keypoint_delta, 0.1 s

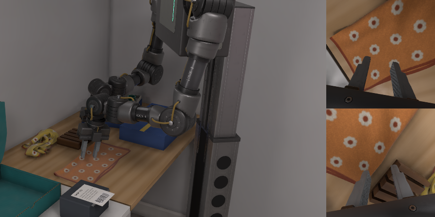R -249 727 1512, -17 98 5, -89 -13 -44, 36. L -228 729 1346, -17 98 -1, 89 16 43, 36. Base. Camera 1560, 3 36 93, 100 -7 0

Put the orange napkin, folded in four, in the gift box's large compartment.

R488497481500499502515502480 L531497510495498517509503494 B500500500
